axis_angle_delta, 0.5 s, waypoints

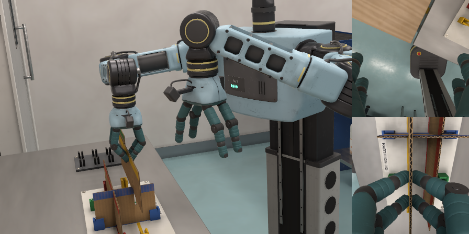R 450 -126 173, 2 -2 -100, 91 -40 3, 0, tips 19 -6 129, 19 7 130, -19 6 131, -19 -6 130. L 474 222 294, 0 0 -100, 0 -100 0, 112, tips 19 66 131, 19 -66 131, -19 -66 131, -19 66 131. Base. Camera 1075 920 607, -58 -77 -27, -78 62 -7

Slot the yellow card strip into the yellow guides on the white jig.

right position: -0.1 0.0 -4.9; rotation: -0.26 0.46 0.85 0.4; thumb: 0.0 1.7 -1.0; index: 0.0 -2.5 -1.6; middle: 0.0 -3.2 -2.2; ring: 0.0 3.2 -2.2
left position: 0.0 0.0 0.0
